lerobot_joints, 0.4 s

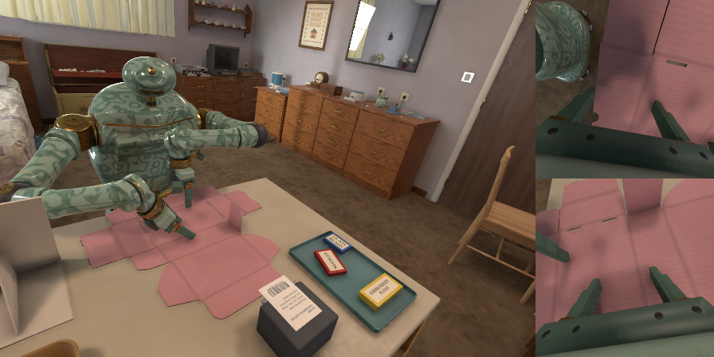R joints 93 39 -64 97 -104 85 -63, 599 -74 18, 0 66 -75, 100 1 0, 79. L joints 119 12 -88 114 -121 112 -25, 443 -6 19, 3 1 -100, 100 -2 3, 93. Torso joints 92. Base. Camera 1230 -381 550, -64 63 -45, 65 75 13
{"right_j1.pos": 93.2, "right_j2.pos": 39.1, "right_j3.pos": -63.9, "right_j4.pos": 97.3, "right_j5.pos": -103.5, "right_j6.pos": 84.7, "right_j7.pos": -63.1, "right_grip.pos": 72, "left_j1.pos": 119.4, "left_j2.pos": 12.2, "left_j3.pos": -87.8, "left_j4.pos": 114.2, "left_j5.pos": -121.1, "left_j6.pos": 112.0, "left_j7.pos": -25.4, "left_grip.pos": 84, "t1.pos": 92.0, "forward.pos": 0.0, "left.pos": 0.0, "turn_left.pos": 0.0}

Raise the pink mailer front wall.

{"right_j1.pos": 92.5, "right_j2.pos": 38.7, "right_j3.pos": -64.5, "right_j4.pos": 97.3, "right_j5.pos": -104.1, "right_j6.pos": 84.1, "right_j7.pos": -62.4, "right_grip.pos": 73, "left_j1.pos": 122.4, "left_j2.pos": 12.8, "left_j3.pos": -85.8, "left_j4.pos": 111.2, "left_j5.pos": -118.9, "left_j6.pos": 113.0, "left_j7.pos": -28.8, "left_grip.pos": 82, "t1.pos": 91.6, "forward.pos": 0.1, "left.pos": 0.0, "turn_left.pos": 0.0}
